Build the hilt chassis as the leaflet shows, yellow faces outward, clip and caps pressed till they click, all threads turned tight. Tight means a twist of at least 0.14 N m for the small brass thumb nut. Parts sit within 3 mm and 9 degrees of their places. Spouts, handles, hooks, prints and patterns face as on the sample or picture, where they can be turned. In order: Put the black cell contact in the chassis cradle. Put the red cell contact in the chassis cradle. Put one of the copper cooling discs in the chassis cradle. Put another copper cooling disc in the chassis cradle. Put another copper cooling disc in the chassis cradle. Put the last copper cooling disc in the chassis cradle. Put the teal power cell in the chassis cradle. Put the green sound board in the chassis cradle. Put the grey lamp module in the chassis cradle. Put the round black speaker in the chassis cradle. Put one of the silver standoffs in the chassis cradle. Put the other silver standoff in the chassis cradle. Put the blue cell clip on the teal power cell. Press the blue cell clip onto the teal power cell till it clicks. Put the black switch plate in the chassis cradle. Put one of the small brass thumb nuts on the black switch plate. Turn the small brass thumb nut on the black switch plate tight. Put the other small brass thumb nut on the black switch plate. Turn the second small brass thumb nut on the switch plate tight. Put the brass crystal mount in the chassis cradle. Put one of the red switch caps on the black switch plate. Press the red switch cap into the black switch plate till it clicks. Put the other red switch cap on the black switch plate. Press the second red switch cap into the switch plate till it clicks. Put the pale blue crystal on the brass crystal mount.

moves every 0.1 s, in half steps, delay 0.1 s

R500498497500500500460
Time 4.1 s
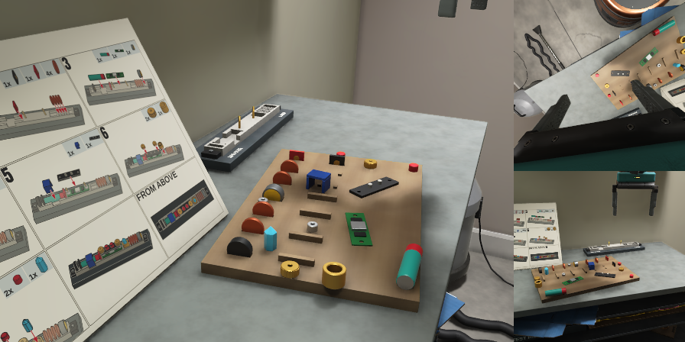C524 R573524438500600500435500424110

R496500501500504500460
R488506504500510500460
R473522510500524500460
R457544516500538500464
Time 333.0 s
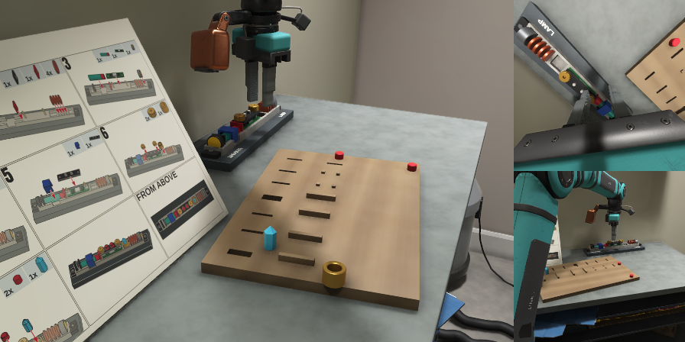C524 R505571481500600501564501423033

R532498310500488500500
R532500310499488498500
R532502310497486500500
R532502310497488500500
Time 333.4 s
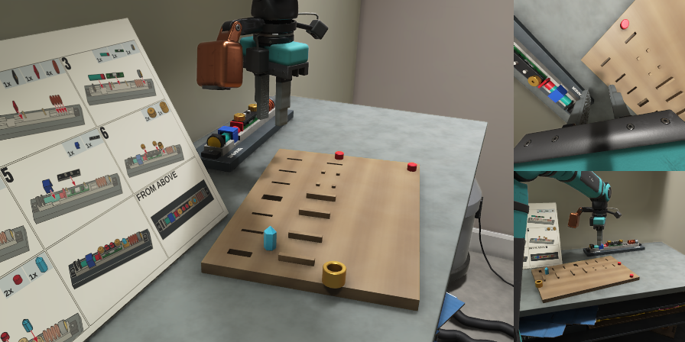C524 R510571452500600501568501427033

R532504308498488501500
R534506309498488501500
R532508308500486500500
R532510310499488498500
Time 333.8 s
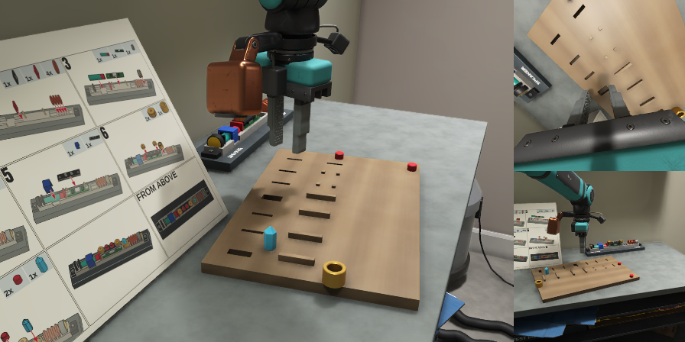C524 R514572424500600501573501432033

R532512310499488498500
R532516313497490500500
R531520316498490501500
R529524333498490501500
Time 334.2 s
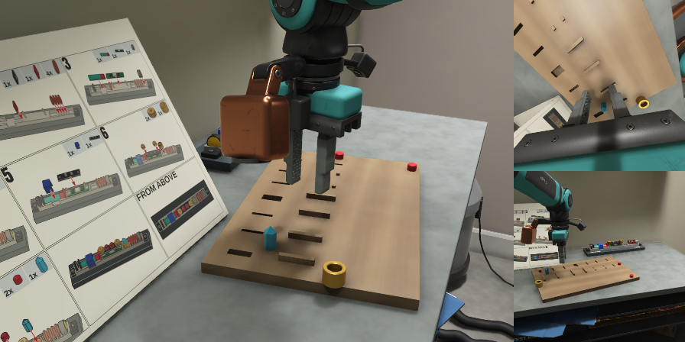C524 R519574395501600501577500436033

R525528358498490501500
R519534401
R512538442
R505532474
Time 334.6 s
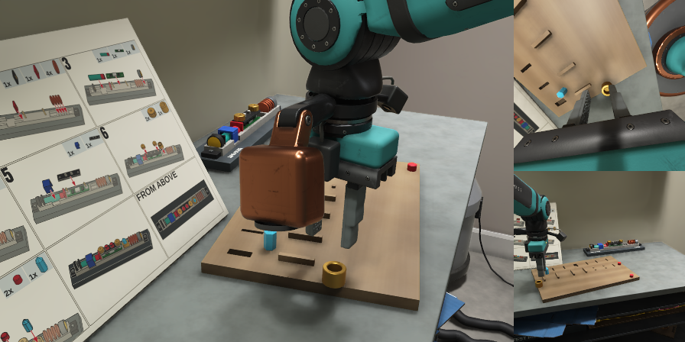C524 R522579374500600501580500440033

hold
hold
hold
hold
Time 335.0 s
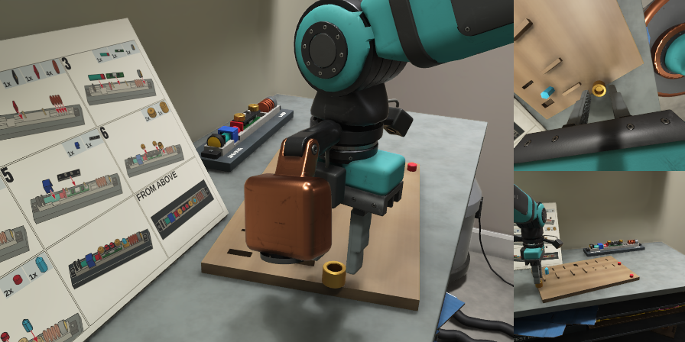C524 R523583372500600500580500440033

hold
hold
hold
R500500500
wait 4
R502504499
R502510499
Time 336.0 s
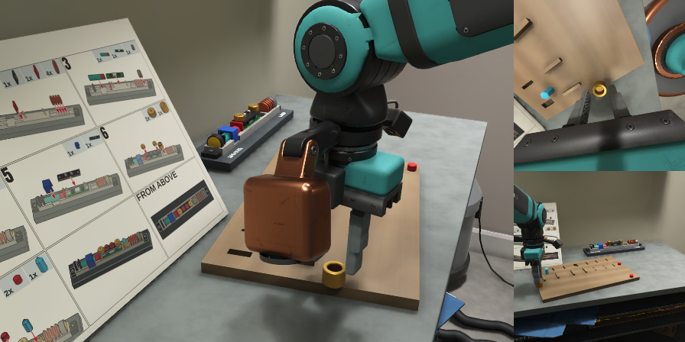C524 R522583372500600500580500440033

R502516499
R502518499
hold
hold
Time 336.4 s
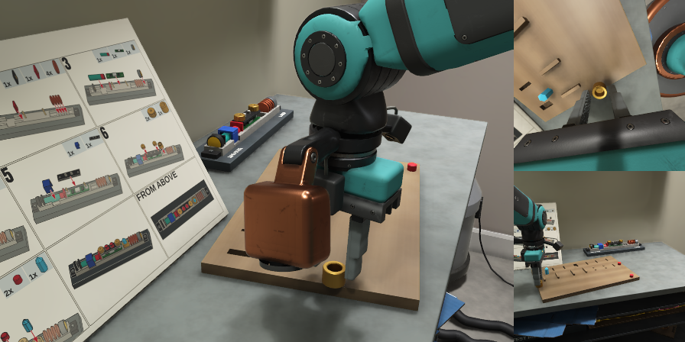C524 R522585372500600500580500440033

hold
hold
R502500499500500500486
hold
R502498499
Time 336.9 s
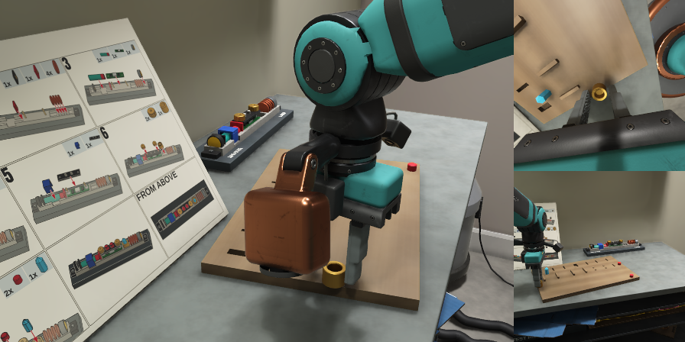C524 R522586372500600500580500440025

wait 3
R502486499
R502474499
R500452500
R499434508
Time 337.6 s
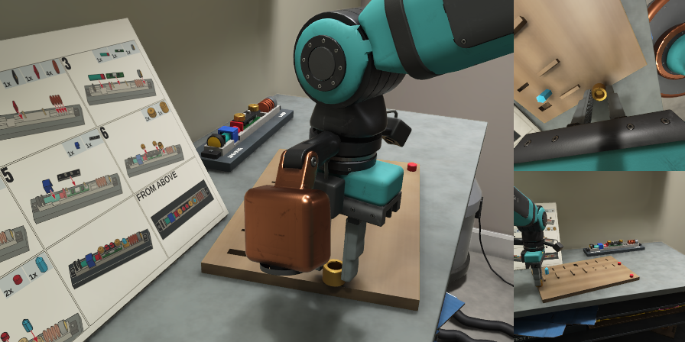C524 R523584372500600500580500440025

R494428546500498500500
R489432590500496500500
R482448635500494500500
R478462663502492499500
